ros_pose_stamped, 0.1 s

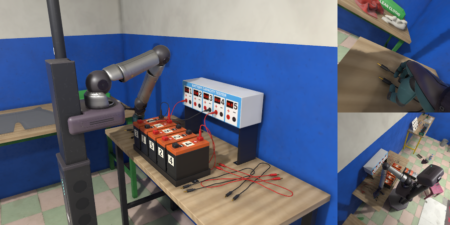R 369 317 843, -6 2 -100, 32 95 0, 11, tips 18 29 107, 18 66 108, 7 44 74, -10 40 66, -22 39 59. Base. Camera -305 -1214 1502, 49 81 -32, 85 -52 -2
pose: {position: {x: 0.3694, y: 0.3172, z: 0.8432}, orientation: {x: -0.160, y: -0.987, z: -0.004, w: 0.032}}
gripper: {position: 0.0110}
thumb: {thumb_x: 0.0175, thumb_y: 0.0286, thumb_z: 0.1065}
index: {index_x: 0.0178, index_y: 0.0657, index_z: 0.1076}
middle: {middle_x: 0.0066, middle_y: 0.0436, middle_z: 0.0742}
ring: {ring_x: -0.0100, ring_y: 0.0400, ring_z: 0.0659}
little: {little_x: -0.0216, little_y: 0.0394, little_z: 0.0594}
base: {forward: 0.0000, left: 0.0000, turn_left: 0.000}

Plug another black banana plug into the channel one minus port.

pose: {position: {x: 0.3645, y: 0.3190, z: 0.8143}, orientation: {x: -0.151, y: -0.988, z: -0.004, w: 0.032}}
thumb: {thumb_x: 0.0176, thumb_y: 0.0286, thumb_z: 0.1059}
middle: {middle_x: 0.0065, middle_y: 0.0434, middle_z: 0.0736}
ring: {ring_x: -0.0100, ring_y: 0.0399, ring_z: 0.0659}
little: {little_x: -0.0214, little_y: 0.0394, little_z: 0.0595}
base: {forward: -0.0001, left: 0.0000, turn_left: 0.000}
